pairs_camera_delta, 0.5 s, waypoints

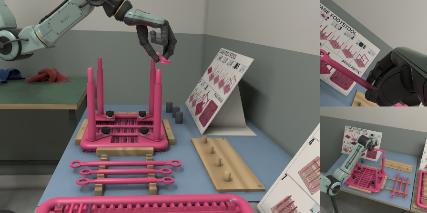R 2 -161 982, 28 92 28, 96 -29 1, 9, tips 19 42 149, 31 69 150, 8 70 149, -14 51 67. Base. Camera 372, 3 -96 -27

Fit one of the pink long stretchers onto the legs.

position x=-13 y=+13 z=-1 rotation rx=-1.2 ry=-1.2 rz=+9.9 grip=-9 thumb thumb_x=+3 thumb_y=+14 thumb_z=-4 index index_x=-2 index_y=-8 index_z=-3 middle middle_x=-1 middle_y=-6 middle_z=-2 ring ring_x=+0 ring_y=-1 ring_z=+1 | base forward=+0 left=+0 turn_left=+0.0
